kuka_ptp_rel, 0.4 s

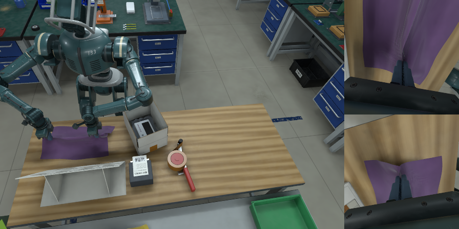R joints 72 45 -88 104 74 -83 -40, 442 -190 59, 1 -1 -100, -99 -16 -1, 2. L joints 77 28 -95 103 -104 81 -4, 415 70 59, 0 0 -100, -99 -16 0, 2. Torso joints 404. Base. Camera 1103 461 1167, -61 4 -79, -1 100 5

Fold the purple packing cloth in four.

R: PTP_REL {A1 0.09, A2 0.08, A3 0.10, A4 0.18, A5 0.10, A6 -0.16, A7 0.06}
R: GRIP(0.0)
L: PTP_REL {A1 0.16, A2 -0.19, A3 0.18, A4 -0.29, A5 0.58, A6 0.35, A7 -0.23}
L: GRIP(1.5)
